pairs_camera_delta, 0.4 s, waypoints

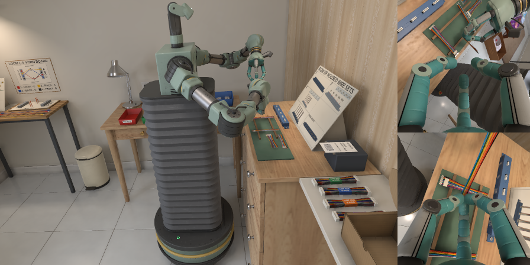R 311 -119 1419, 18 31 93, 98 0 -19, 0, tips 0 -8 147, 8 5 147, -6 4 147. L 318 -298 1492, -4 95 -30, -20 -30 -93, 26, tips 0 22 146, 18 -11 146, -18 -10 146. Base. Camera 1588, -9 -89 -45

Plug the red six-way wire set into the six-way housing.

R: position x=-1 y=+0 z=+1 rotation rx=+0.1 ry=+0.0 rz=-0.3 grip=-1 thumb thumb_x=+0 thumb_y=+4 thumb_z=-2 index index_x=-3 index_y=-2 index_z=-2 middle middle_x=+4 middle_y=-2 middle_z=-2 | L: position x=-2 y=+34 z=-10 rotation rx=-0.2 ry=-0.8 rz=+1.1 grip=+1 thumb thumb_x=+0 thumb_y=+0 thumb_z=+0 index index_x=+1 index_y=+0 index_z=+1 middle middle_x=+0 middle_y=-1 middle_z=+1 | base forward=+0 left=+0 turn_left=+0.0
